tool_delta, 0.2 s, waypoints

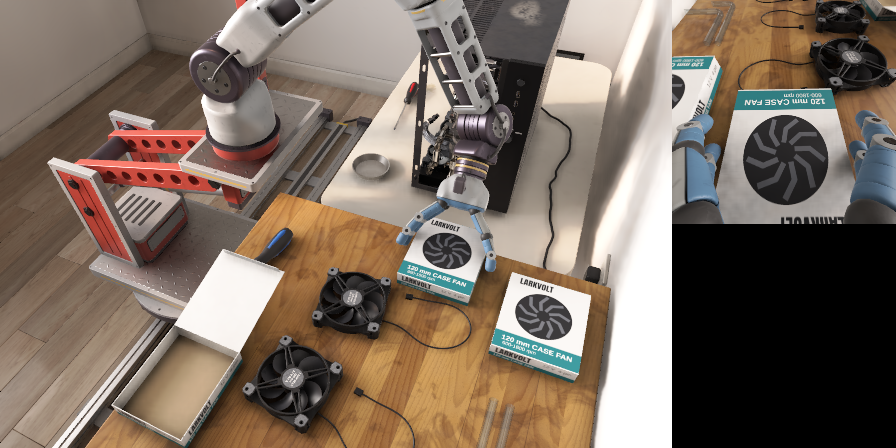R 166 753 630, -32 66 -68, -91 0 42, 126, tips 18 -83 141, 18 83 141, -18 83 141, -18 -83 141. Base. Camera 794, -4 72 69, 100 5 0

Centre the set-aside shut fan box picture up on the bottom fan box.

R498500502500500500500i500499500m500500500r500500500 B500500500
